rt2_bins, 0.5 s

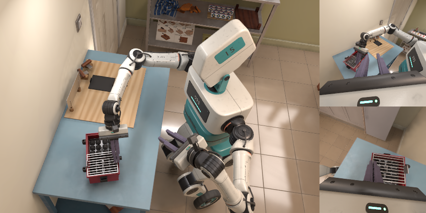R 573 66 143, 10 53 -84, 97 -25 -4, 3. L 409 189 444, 20 -85 -49, -91 -35 23, 30. Base. Camera 741 697 1434, -30 -52 -80, -91 40 8

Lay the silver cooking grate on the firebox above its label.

0 125 126 119 134 118 127 255 128 128 128 128 128 128 196 128 128 128
